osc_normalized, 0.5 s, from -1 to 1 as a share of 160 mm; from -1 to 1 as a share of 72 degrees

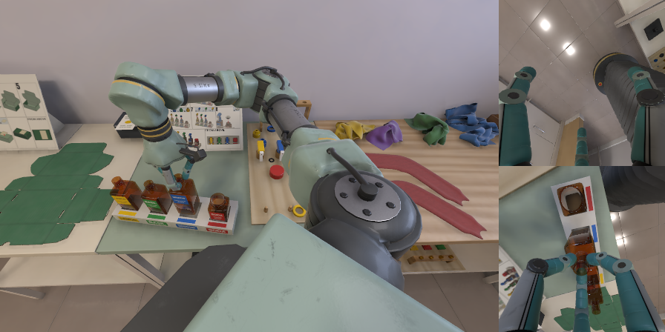R 415 -200 191, 0 0 -100, 20 98 0, 18, tips 0 -18 146, 15 8 146, -14 8 146. L 304 430 276, 0 0 -100, 50 -87 0, 142, tips 0 82 147, 71 -41 147, -71 -41 147. Base. Head -52 47. Camera 74 -62 589, 41 -54 -74, -79 -61 0

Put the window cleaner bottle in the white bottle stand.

[-0.016, -0.004, -0.064, 0.000, 0.000, 0.000, 0.95, 0.000, 0.000, 0.000, 0.000, 0.000, 0.000, 0.000, 0.000, 0.000, 0.000, 0.000, 0.000, 0.000, 0.000, 0.000, -1.00, 0.000, 0.000, 0.000, 0.000, 0.000, 0.000, 0.000, 0.000, 0.000, 0.000, 0.000, 0.000, 0.000, 0.000]
